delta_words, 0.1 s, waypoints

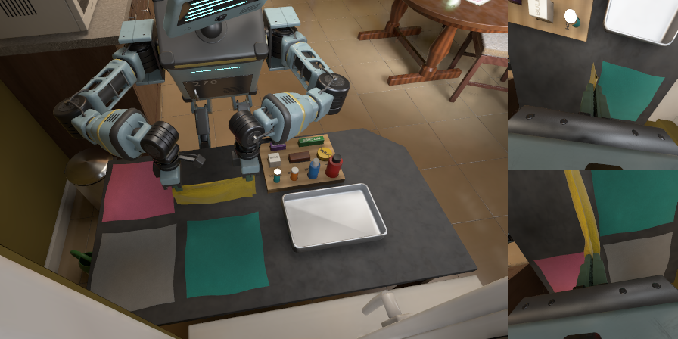R -237 739 469, -1 100 0, 16 0 -99, 3. L -27 738 504, 0 100 0, 15 0 -99, 3. Base. Camera 925, -1 81 58, 100 1 0

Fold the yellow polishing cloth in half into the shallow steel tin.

R left 1 away 1 open 1 L away 1 tipaway 0 open 1 B500500500
